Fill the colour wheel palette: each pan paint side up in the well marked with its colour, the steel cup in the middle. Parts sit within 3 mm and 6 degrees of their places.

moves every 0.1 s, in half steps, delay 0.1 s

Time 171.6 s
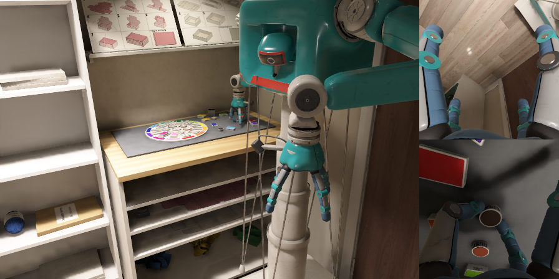C521 R532636672500600500400500502025t500483624i596500609m500521624r408500612e577567618 L540591392499600499456500590126t500573623i573500623m500427623r427500623e610524385

R497498500i498500502r499500499
R494484498i497500502
R484470497i496500503r503500502
R461452492
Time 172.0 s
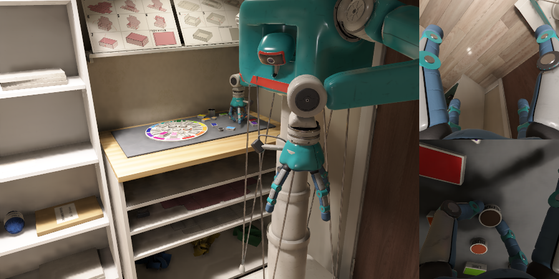C521 R531634672500600500400500502025t500482623i593500611m500520623r407500611e577567618 L540591392499600499456500590126t500573623i573500623m500427623r427500623e610524385

R435444485
R405456480e452518519
R382474473
R371490471
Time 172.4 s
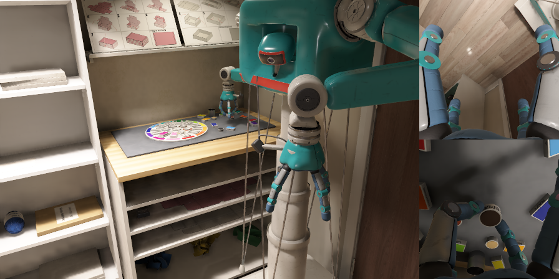C521 R515624668500600500400500502025t500482623i591500613m500520623r410500613e572568621 L540591392499600499456500590126t500573623i573500623m500427623r427500623e610523385

R371496471
R371498471
R371498471
R371500471e390512504
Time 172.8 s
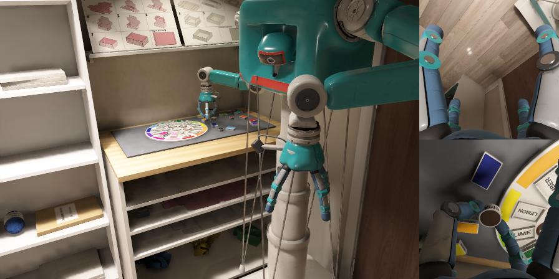C521 R486624662500600500400500502025t500482623i591500613m500520623r410500613e552573626 L540591392499600499456500590126t500573623i573500623m500427623r427500623e610524385

R378502472e391506497
R397512478e408500496
R420522482e427498494
R451522489e456500493
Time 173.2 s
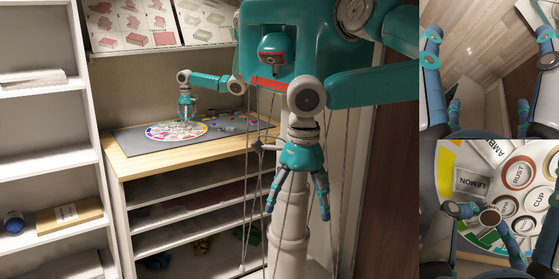C521 R462626656501600500400501502025t500482623i591500613m500520623r410500613e529575626 L540591392500600499456500590126t500573623i573500623m500427623r427500623e610523385

R477516496
R493508499
hold
hold
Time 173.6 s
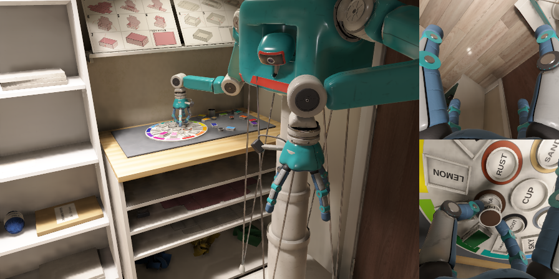C521 R457629655500600500400500502025t500482623i591500613m500520623r410500613e522575625 L540591392500600499456500590126t500573623i573500623m500427623r427500623e610524385

hold
hold
R503498500
R504498501
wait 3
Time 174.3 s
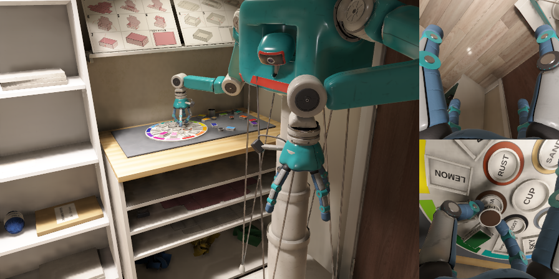C521 R457629655500600500400500502025t500482623i591500613m500520623r410500613e523575625 L540591392500600499456500590126t500573623i573500623m500427623r427500623e610524385

R501502499
R503504497
R504508498
R503510500
R501508501
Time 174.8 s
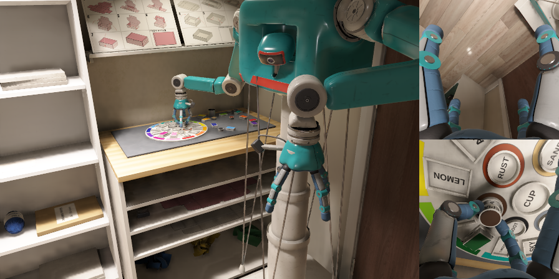C521 R457631655500600500400500502025t500482623i591500613m500520623r410500613e523575625 L540591392500600499456500590126t500573623i573500623m500427623r427500623e610524385

R500504500
hold
hold
hold
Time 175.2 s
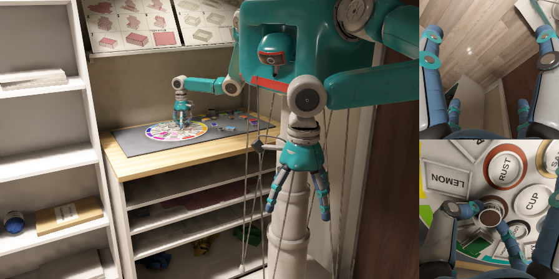C521 R457632655500600500400500502024t500482623i591500613m500520623r410500613e523575625 L540591392499600499456500590126t500573623i573500623m500427623r427500623e610524385

R500496500
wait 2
R500500500
hold
R500500500
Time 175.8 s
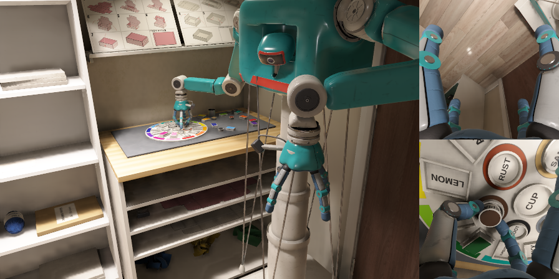C521 R457632655500600500400500502024t500482623i591500613m500520623r410500613e523575625 L540591392500600499456500590126t500573623i573500623m500427623r427500623e610524385

hold
R500500500i499500501m500498500r501500501
hold
hold
Rt500502499m500499500
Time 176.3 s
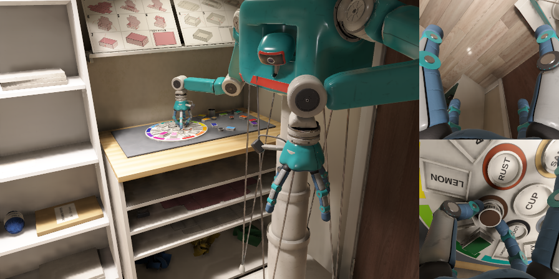C521 R457632655500600500400500502024t500482623i590500613m500520623r410500613e523575625 L540591392499600499456500590126t500573623i573500623m500427623r427500623e610524385

R500498500t500501500i500500499m500500499r499500499
Rt500498500m500502500
R501494501t500497500i501500499m500503500
R501484501t500496500m500504500
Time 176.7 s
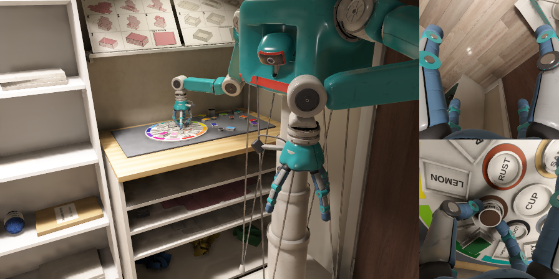C521 R457632655500600500400500502027t500481624i589500613m500521622r410500613e523575625 L540591392500600499456500590126t500573623i573500623m500427623r427500623e610524385

R507472504t500491500i502500499m500507500r498500499
R522462511i503500498r497500497
R544460523i504500497r496500497
R574474537t500499500i504500497
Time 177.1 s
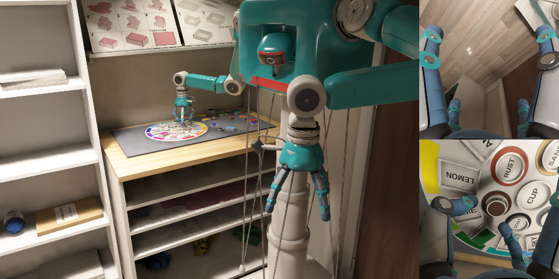C521 R461626657500600500400500502042t500472624i592500611m500527623r408500611e525575626 L540591392500600499456500590126t500573623i573500623m500427623r427500623e610524385

R598490547r497500498
R612496554
R617498558e585486506
R621498559m500500501e582484504
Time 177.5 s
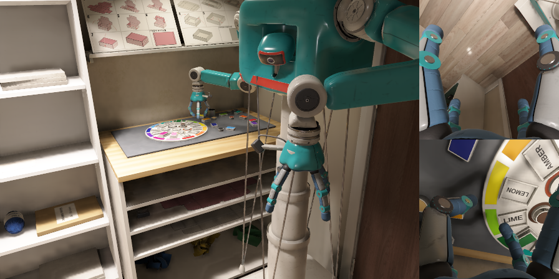C521 R482624667500600500400500502043t500472624i596500609m500528623r404500609e542573630 L540591392500600499456500590126t500573623i573500623m500427623r427500623e610524385

R620498558
R618500559
R615506557
R596520548
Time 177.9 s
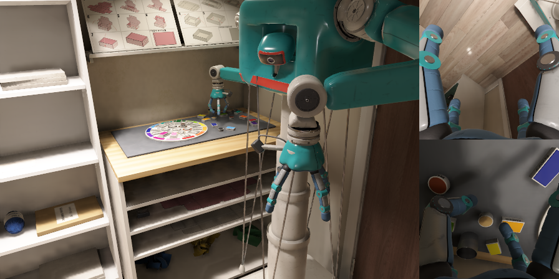C521 R508624680500600500400500502043t500472624i596500609m500529624r404500609e559568631 L540591392500600499456500590126t500573623i573500623m500427623r427500623e610524385

R577532536
R548528524
R525520511
R509510505
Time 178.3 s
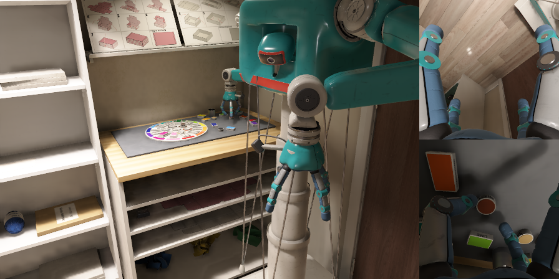C521 R522630687500600500400500502043t500472624i596500609m500528624r404500609e566565631 L540591392499600499456500590126t500573623i573500623m500427623r427500623e610524385

hold
hold
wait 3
R497498500
hold
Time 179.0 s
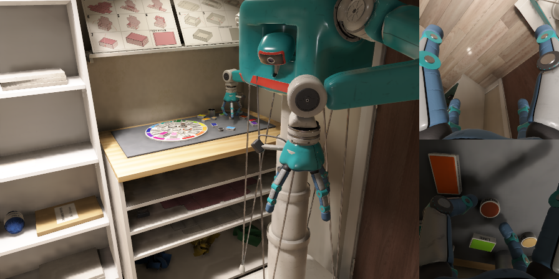C521 R523631688500600500400500502043t500472624i596500609m500528624r404500609e566565631 L540591392499600499456500590126t500573623i573500623m500427623r427500623e610524385

hold
hold
R500504500t500506500m500494500
R500512500
R499516499t500506500m500494500
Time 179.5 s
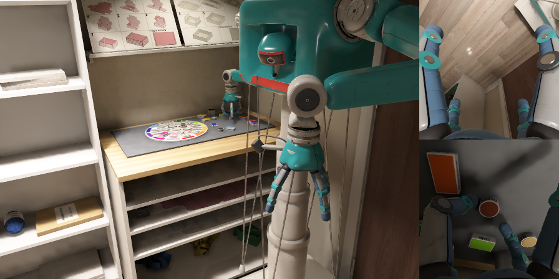C521 R523632688500600500400500502041t500473624i596500609m500527624r404500609e566565631 L540591392499600499456500590126t500573623i573500623m500427623r427500623e610524385

R500518500t500506499m500494499
R500514500t500506500m500494500
R500506500t500506500m500494500
R500502500t500501499m500499499
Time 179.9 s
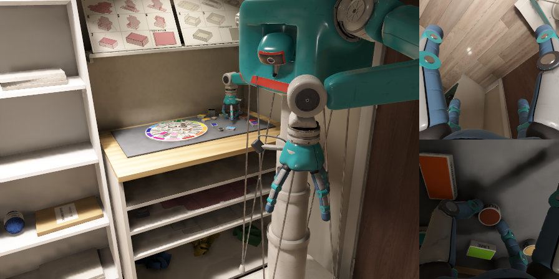C521 R523635687500600500400500502026t500481623i596500609m500520623r404500609e565566631 L540591392499600499456500590126t500573623i573500623m500427623r427500623e610524385

Rt500502498i499500501m500496498r501500500
Ri498500502r502500501
R500498500m500497499r502500501
R499484499i498500502
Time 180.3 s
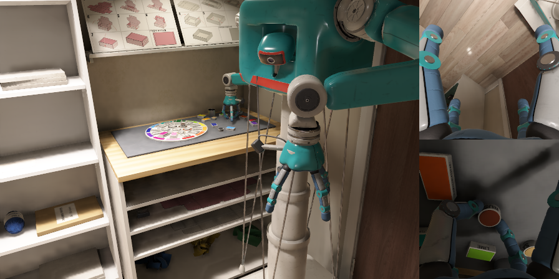C521 R523636687500600500400500502025t500481623i595500609m500519623r407500611e565566631 L540591392499600499456500590126t500573623i573500623m500427623r427500623e610524385

R496470496e504500496
R479452484
R458444469
R435456450
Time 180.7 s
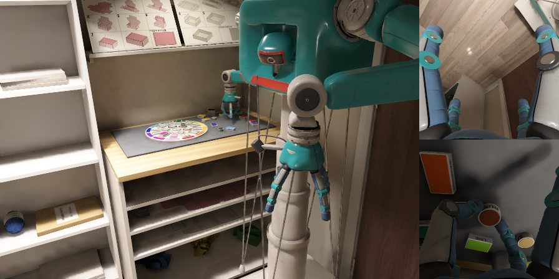C521 R520630686500600500400500502025t500481623i593500611m500520623r410500614e565566630 L540591392499600499456500590126t500573623i573500623m500427623r427500623e610523385

R411476435
R396488424
R393496421e441534480
R392498420e432534477
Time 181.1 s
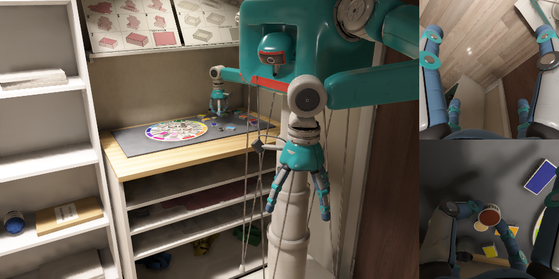C521 R503624672500600500400500502025t500481623i593500611m500520623r410500614e560570628 L540591392499600499456500590126t500573623i573500623m500427623r427500623e610523385

R392498417e426528478
R393500421e424522478
R396502424e422520476
R414512434e433516476
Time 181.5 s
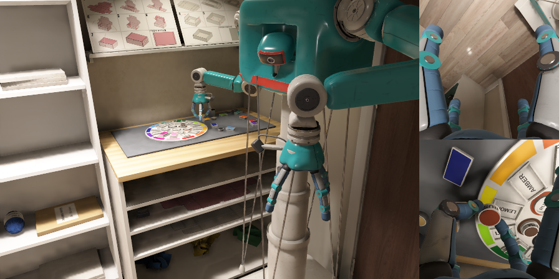C521 R479624655500600500400500502025t500481623i593500611m500520623r410500614e544576623 L540591392499600499456500590126t500573623i573500623m500427623r427500623e610523385

R435522450e448510478
R460522470499498501500e466506484
R481516486
R494510495
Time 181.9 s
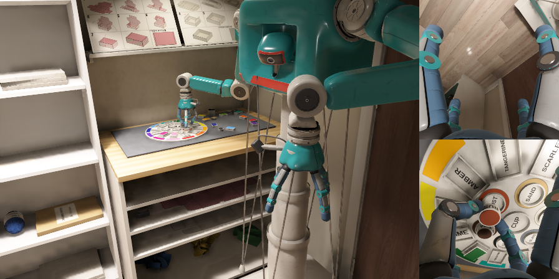C521 R464628643500600500400500502025t500481623i593500611m500520623r410500614e532579618 L540591392500600499456500590126t500573623i573500623m500427623r427500623e610523385

hold
hold
hold
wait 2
R504498501
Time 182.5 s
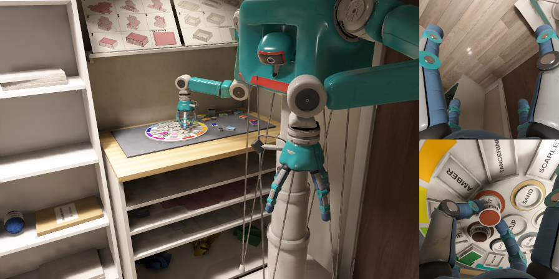C521 R463629643500600500400500501025t500481623i593500611m500520623r410500614e531579618 L540591392500600499456500590126t500573623i573500623m500427623r427500623e610523385

hold
hold
hold
R500500500
R500504500
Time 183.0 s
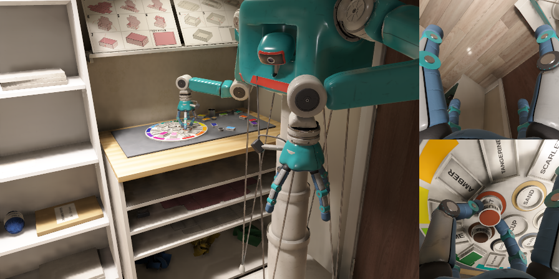C521 R464629643500600500400500501025t500481623i593500611m500520623r410500614e532579618 L540591392500600499456500590126t500573623i573500623m500427623r427500623e610523385

R501508499
R503510500
R501508501
R500504500
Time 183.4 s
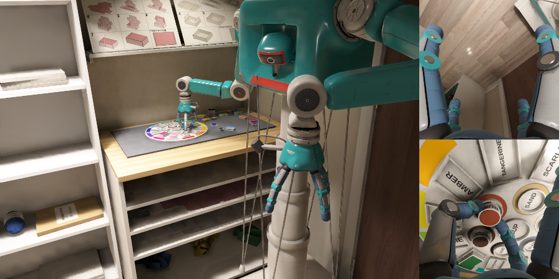C521 R464632643500600500400500501025t500481623i593500611m500520623r410500614e532579617 L540591392500600499456500590126t500573623i573500623m500427623r427500623e610523385

R500502500
hold
hold
R500500500
hold
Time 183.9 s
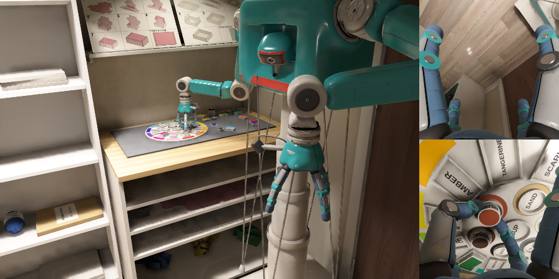C521 R464632643500600500400500501024t500481623i593500611m500519623r410500614e532579617 L540591392499600499456500590126t500573623i573500623m500427623r427500623e610523385

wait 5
Rt500501500m500499500r498500499
R500498500t500501500m500499500r499500500
Rt500499500m500502500
R500494500t500497500m500503500
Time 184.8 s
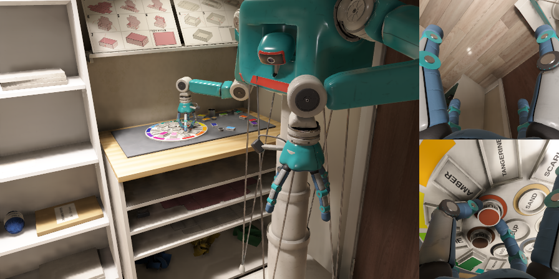C521 R464632643500600500400500501025t500480624i593500611m500519623r410500614e532579617 L540591392499600499456500590126t500573623i573500623m500427623r427500623e610523385

R500484500t500496499m500505500
R504472501t500493499i501500499m500507500r497500498
R524464506500498500500t500494500i502500498m500506500r495500496
R549462508500496500500
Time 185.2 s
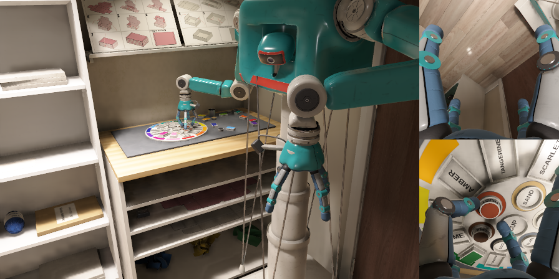C521 R464628643500600500400500501037t500474623i593500611m500525623r410500614e532579618 L540591392500600499456500590126t500573623i573500623m500427623r427500623e610523385

R580474512500494500500i503500497m500503500r496500496
R607488515500492500500r497500497
R623496518500492500500r497500497
R629498518500492500500r498500498
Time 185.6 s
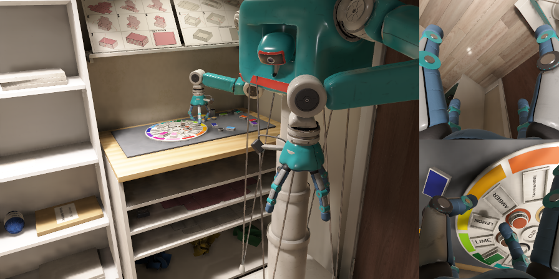C521 R483624646500600500400500496043t500472623i593500611m500528623r407500612e547578619 L540591392500600499456500590126t500573623i573500623m500427623r427500623e610523385

R633498519501490499500e612470476
R632498520501490499500r498500498e606464471
R633498519500490500500r498500498e603456468
R633498519500490500500r498500498e596452467
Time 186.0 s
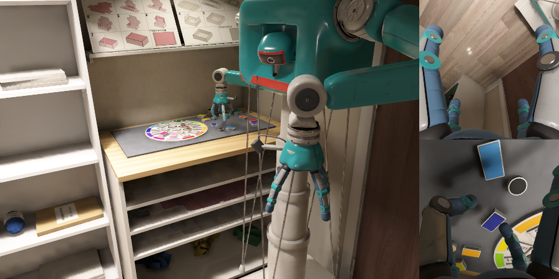C521 R512624650500600500401500489043t500472623i593500611m500528623r409500613e572571614 L540591392500600499456500590126t500573623i573500623m500427623r427500623e610523385

R630500519500490500500e586448464
R627506519499490499500e573450463
R609518516499492499500
R586530512500494500500
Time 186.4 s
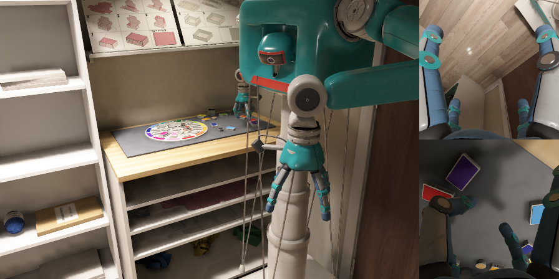C521 R540625654500600500402500482043t500472623i593500611m500528623r410500614e591560607 L540591392499600499456500590126t500573623i573500623m500427623r427500623e610523385

R554528508
R529520504
R510510501
hold
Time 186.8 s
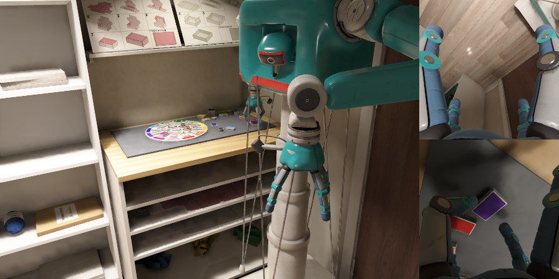C521 R551631656500600500402500480043t500472623i593500611m500528623r410500614e596557603 L540591392499600499456500590126t500573623i573500623m500427623r427500623e610524385

hold
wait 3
R496498499
hold
hold
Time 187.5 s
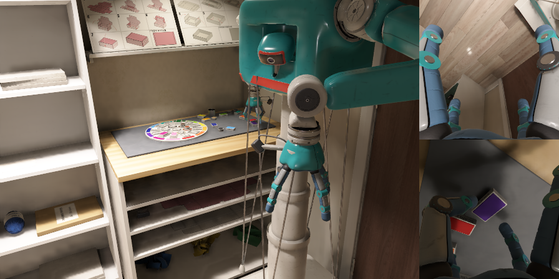C521 R550631655500600500402500480043t500472623i593500611m500528623r410500614e596557603 L540591392499600499456500590126t500573623i573500623m500427623r427500623e610524385

hold
R500506500500498500500t500505500m500496500r494500494
R503512500
R500516500t500505500m500496500
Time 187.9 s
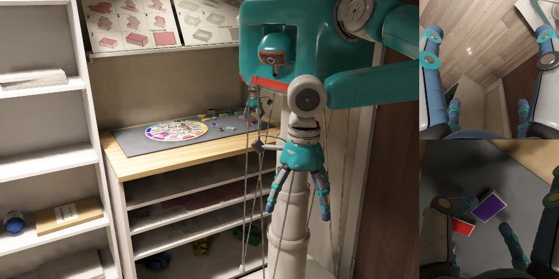C521 R550632655500600500402500479039t500474623i593500611m500527623r409500613e595557603 L540591392499600499456500590126t500573623i573500623m500427623r427500623e610524385

R500516500t500505500m500496500
R500512500t500505500m500496500
R500506500t500505500m500496500
R500502500t500505500m500496500
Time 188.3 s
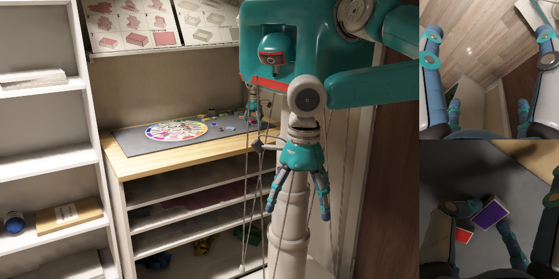C521 R550635655500600500402500479028t500480623i593500611m500522623r408500612e594558603 L540591392499600499456500590126t500573623i573500623m500427623r427500623e610524385

Rt500505500m500496500
Rt500503499m500497499r496500497
R500496500t500502498i502500499r498500498
R500486500i501500499r499500499
R499470499r501500501
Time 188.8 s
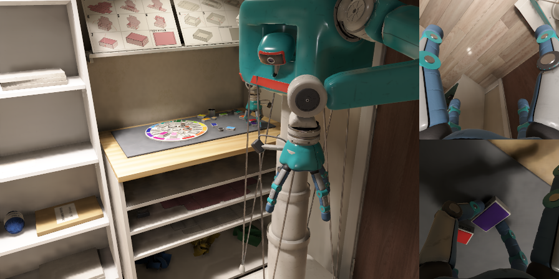C521 R550635655500600500402500479025t500483624i593500611m500521623r406500611e594558603 L540591392499600499456500590126t500573623i573500623m500427623r427500623e610524385

R489452498500504500500i499500501r503500502
R470444495500510500500i497500502
R438458488500518500500e478520507
R411478483500526500500e454542513
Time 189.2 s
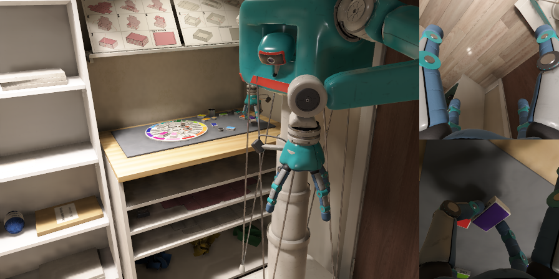C521 R547626655500600500402500482025t500483623i593500612m500521623r409500613e596556604 L540591392499600499456500590126t500573623i573500623m500427623r427500623e610524385

R388492478500532500500i499500501r501500501e434556517
R375496475500536500500e418562521
R369498472500538500500e405562517
R369500472500540500500e395558513
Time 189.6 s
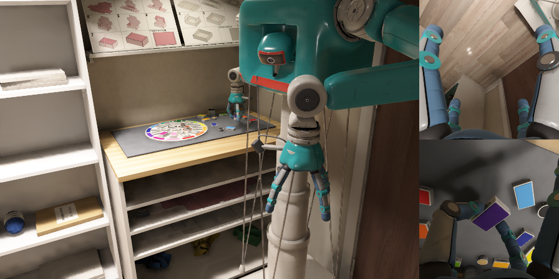C521 R524624650500600500400500505025t500483623i591500613m500521623r410500613e582567607 L540591392499600499456500590126t500573623i573500623m500427623r427500623e610524385

R369500472499540501500e389552508
R370498475499538501500e384544504
R370498475500538500500e378534499
R371498474500538500500
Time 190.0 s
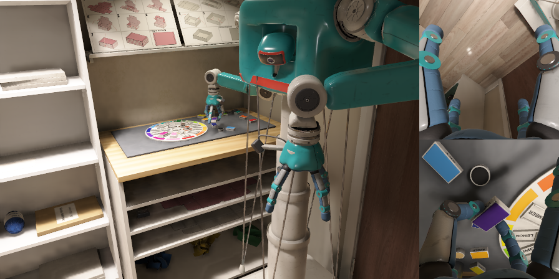C521 R495624644500600500406500534025t500483623i590500614m500521623r410500614e558579609 L540591392499600499456500590126t500573623i573500623m500427623r427500623e610524385

R371498474500538500500
R371498474501538501500
R371498474501538501500
R369498472500538500500
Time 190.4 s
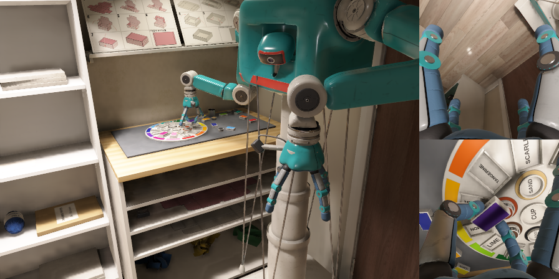C521 R467624638500600500420500560025t500483623i590500614m500521623r410500614e531582607 L540591392499600499456500590126t500573623i573500623m500427623r427500623e610523385

R372498472500538500500
R378502475501536501500
R395510479500532503500
R420520482499524501500
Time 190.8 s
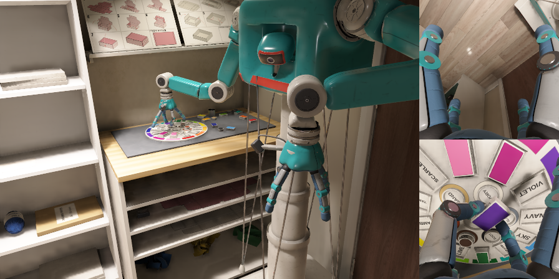C521 R439624633501600500440500580025t500483623i590500614m500521623r410500614e505577603 L540591392499600499456500590126t500573623i573500623m500427623r427500623e610523385

R451520489500514500500
R477516496500508500500
R493508499
hold
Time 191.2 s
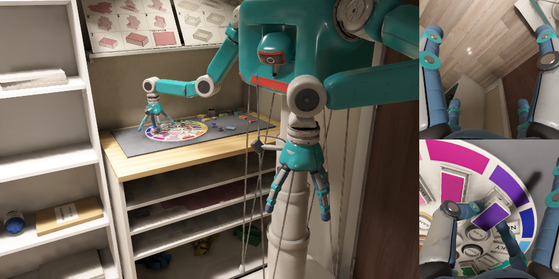C521 R426629630501600500451500587025t500483623i590500614m500521623r410500614e493572602 L540591392500600499456500590126t500573623i573500623m500427623r427500623e610523385

hold
hold
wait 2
R503498500
R504498501
